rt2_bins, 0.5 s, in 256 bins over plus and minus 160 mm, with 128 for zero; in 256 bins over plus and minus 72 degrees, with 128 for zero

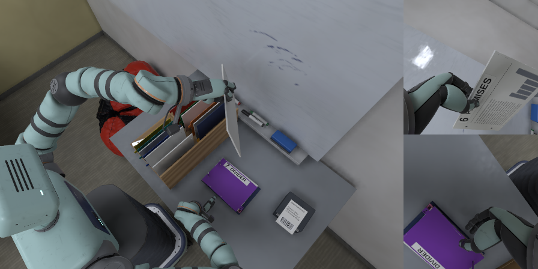R 433 -202 814, 90 4 -43, -43 -2 -90, 22, tips 13 22 105, 18 56 105, 3 57 105. L 566 -138 1370, 51 -3 -86, -73 52 -44, 0, tips 12 -33 104, 19 -44 105, 3 -47 105. Base. Camera 308 -381 1872, 26 37 -89, 73 -68 -8

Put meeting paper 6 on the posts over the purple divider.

0 123 126 135 129 121 128 186 128 128 128 128 128 128 128 128 128 128 128 128 128 128 128 255 128 128 128 128 128 128 128 128 128 128 128 128
